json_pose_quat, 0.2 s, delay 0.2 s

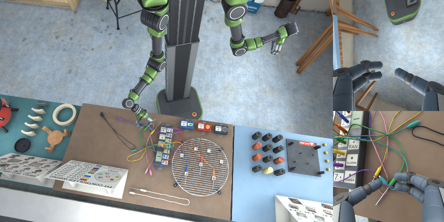R 431 -391 920, 45 6 -89, -22 -96 -18, 22, tips 0 -20 130, 12 19 130, -12 19 131. L 98 663 1090, 24 -18 -96, -91 30 -28, 23, tips 0 21 129, 12 -20 131, -12 -19 131. Base. Camera 988 -344 2389, -40 8 -91, 20 98 0
{"right": {"position": [0.431, -0.391, 0.920], "rotation": [0.063, -0.964, 0.128, -0.226], "gripper": 0.022, "thumb": [0.000, -0.020, 0.130], "index": [0.012, 0.019, 0.130], "middle": [-0.012, 0.019, 0.131]}, "left": {"position": [0.098, 0.663, 1.090], "rotation": [0.046, -0.574, 0.805, -0.143], "gripper": 0.023, "thumb": [0.000, 0.021, 0.129], "index": [0.012, -0.020, 0.131], "middle": [-0.012, -0.019, 0.131]}, "base": [0.000, 0.000, 0.000]}

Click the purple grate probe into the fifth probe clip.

{"right": {"position": [0.420, -0.434, 0.915], "rotation": [0.002, -0.983, 0.181, 0.000], "thumb": [0.000, -0.020, 0.129], "middle": [-0.012, 0.019, 0.130]}, "left": {"position": [0.099, 0.663, 1.090], "rotation": [0.045, -0.574, 0.805, -0.142], "thumb": [0.000, 0.021, 0.130], "middle": [-0.012, -0.020, 0.131]}}
